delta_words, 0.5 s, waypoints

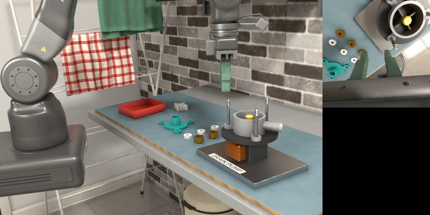R 147 218 877, 0 100 0, -8 0 -100, 30. Camera 408, -2 29 96, 100 6 0

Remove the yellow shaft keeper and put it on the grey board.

R right 44 down 17 near 73 tipaway 0
